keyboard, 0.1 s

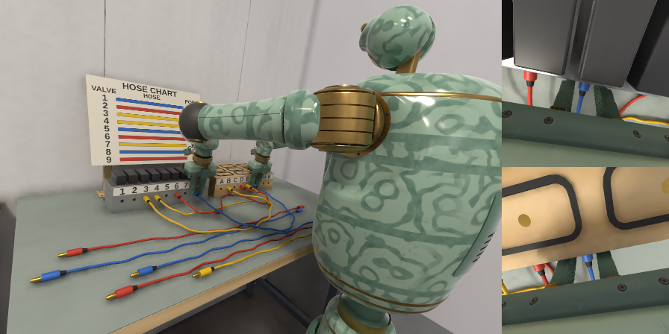R 66 332 1085, -11 99 13, 75 -1 66, 27. L -162 330 878, -11 99 12, 75 0 66, 27. Base. Camera 378, 3 23 97, 99 -15 0

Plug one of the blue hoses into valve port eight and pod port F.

R> x1 L> x1
